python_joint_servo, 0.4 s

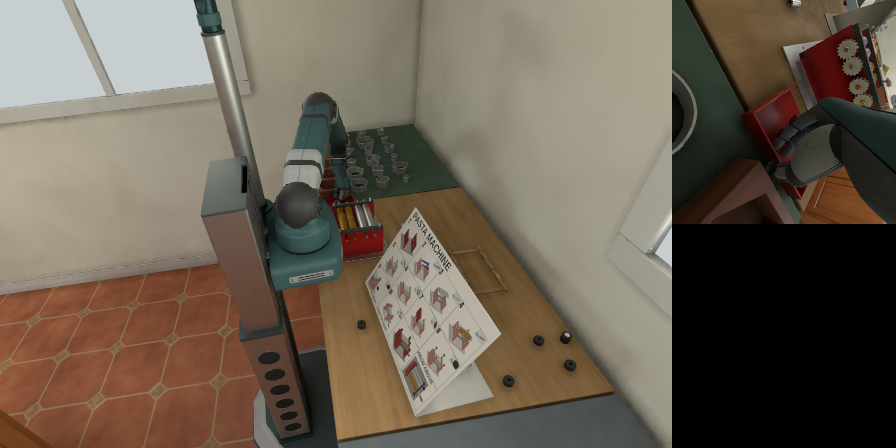R joints -70 64 72 76 145, 228 477 23, -32 13 -94, 13 -98 -17, 16, tips 15 31 125, 24 62 126, 6 62 126. Torso joints 730. Base. Camera 46 -744 865, 11 78 -62, 98 -19 -8
arm.servo_j([-1.220, 1.109, 1.257, 1.319, 2.538])
arm.gripper.move(0.016)
arm.move_thumb(0.015, 0.031, 0.125)
arm.move_index(0.024, 0.062, 0.126)
arm.move_middle(0.006, 0.062, 0.126)
torso.move(0.730)
base.move(0.000, 0.000, 0.000)

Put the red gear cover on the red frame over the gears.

arm.servo_j([-1.221, 1.110, 1.257, 1.318, 2.539])
arm.gripper.move(0.004)
arm.move_thumb(0.015, 0.037, 0.125)
arm.move_index(0.024, 0.056, 0.126)
arm.move_middle(0.006, 0.056, 0.126)
